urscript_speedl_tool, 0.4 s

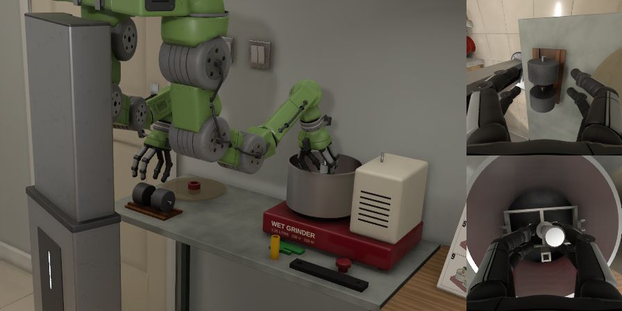R 276 580 1745, 28 93 24, 79 -8 -61, 20, tips 18 -17 146, 18 19 149, -18 27 146, -18 -27 146. L -247 681 1939, -23 94 -25, 55 33 76, 83, tips 18 50 147, 18 -49 147, -18 -50 147, -18 50 147. Base. Camera 784, 1 30 95, 100 -3 0

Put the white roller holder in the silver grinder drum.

speedl(in_tool([-0.019, -0.003, 0.048, 0.00, 0.00, 0.00]), a=5) # right
rq_move(245) # right
set_thumb([0.000, 0.000, 0.000]) # right
set_index([0.000, 0.000, 0.000]) # right
set_middle([0.000, 0.000, 0.000]) # right
set_ring([0.000, 0.000, 0.000]) # right
speedl(in_tool([0.000, 0.000, 0.000, 0.00, 0.00, 0.00]), a=5) # left
rq_move(86) # left
set_thumb([0.000, 0.000, 0.000]) # left
set_index([0.000, 0.000, 0.000]) # left
set_middle([0.000, 0.000, 0.000]) # left
set_ring([0.000, 0.000, 0.000]) # left
set_base([0.000, 0.000, 0.000])
